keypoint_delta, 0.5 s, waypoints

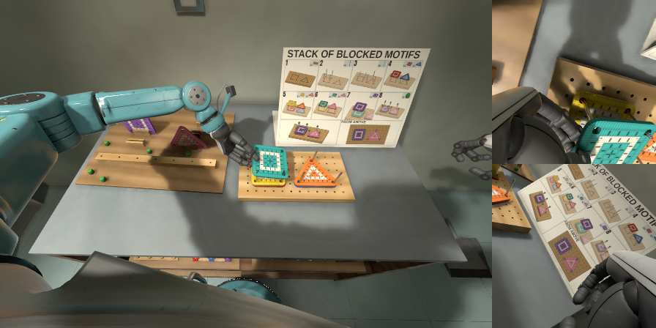R 552 400 273, -7 99 10, -50 -12 86, 9, tips 18 30 107, 18 64 107, 7 43 74. L 24 430 317, 84 24 -49, 22 -97 -9, 0, tips 15 -38 123, 24 -53 125, 6 -54 124. Base. Head 14 55. Camera 522, 0 82 57, 100 0 0

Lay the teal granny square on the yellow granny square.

R499499500504501496499501504t500500500i500500500m500500500 L501510501501500499501500499t502485495i498508496m500506497 B500500500 E500500
